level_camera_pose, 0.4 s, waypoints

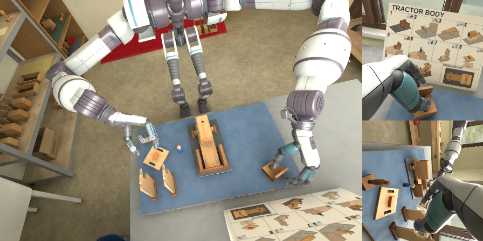R -239 622 277, 25 64 -73, 94 0 33, 32, tips 22 22 154, 22 94 155, 8 54 93. L 242 703 183, -53 79 -32, -52 -1 85, 42, tips 21 -25 153, 30 -87 155, 6 -87 154. Base. Camera 771, -14 84 52, 99 17 0
R440655319525564427594500533032t500500500i500500500m500500500 L561676296447579468448499585042t500500500i500500500m500500500 B500500500

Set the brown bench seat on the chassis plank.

L561676296447579468448499585028t500494500i500509500m500508500
